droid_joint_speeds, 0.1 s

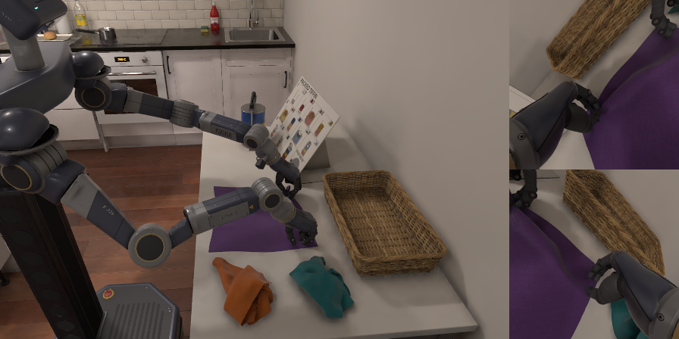R joints 15 55 -45 52 32 -60 7, 691 -141 858, -2 0 -100, 97 22 -2, 15, tips 15 32 124, 24 62 125, 6 63 125, -10 40 66, -21 39 60. L joints 15 66 -74 49 48 -52 23, 693 89 853, -2 0 -100, -97 23 2, 0, tips 16 -45 120, 23 -59 123, 5 -57 122, -10 -41 63, -21 -39 57. Torso joints 582. Base. Camera 499 -874 1604, 7 83 -55, 100 -8 0

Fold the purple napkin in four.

[0.02, -0.02, 0.00, 0.05, -0.01, -0.02, 0.01, 0.93, 0.002, 0.013, 0.001, 0.001, -0.015, 0.001, 0.000, -0.020, 0.001, 0.000, 0.000, 0.000, 0.000, 0.000, 0.000, 0.03, -0.03, -0.02, 0.06, -0.04, -0.01, 0.04, 1.00, 0.000, 0.000, 0.000, -0.004, 0.017, -0.006, 0.003, 0.015, 0.005, 0.000, 0.000, 0.000, 0.001, 0.005, -0.009, 0.000, 0.000, 0.000, 0.00]
